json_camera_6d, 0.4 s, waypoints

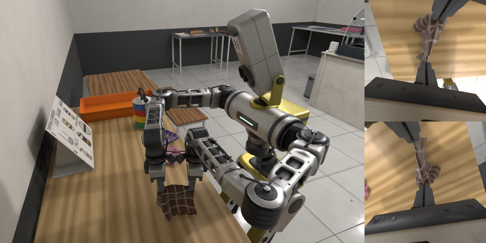R -75 236 839, 9 88 47, 4 47 -88, 2. L 34 233 842, -8 88 47, -5 -47 88, 3. Base. Camera 760, 0 -88 -48
{"right": {"position": [-0.075, 0.236, 0.839], "rotation": [0.995, -0.096, -0.001, 0.045, 0.472, -0.880], "gripper": 0.002}, "left": {"position": [0.034, 0.233, 0.842], "rotation": [-0.996, -0.044, -0.077, -0.047, -0.474, 0.879], "gripper": 0.003}, "base": [0.000, 0.000, 0.000]}

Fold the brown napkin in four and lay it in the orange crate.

{"right": {"position": [-0.096, 0.208, 0.831], "rotation": [0.989, -0.015, -0.150, -0.126, 0.468, -0.875], "gripper": 0.003}, "left": {"position": [0.013, 0.215, 0.817], "rotation": [-0.990, -0.124, 0.072, 0.123, -0.473, 0.872], "gripper": 0.000}, "base": [-0.001, 0.000, 0.000]}
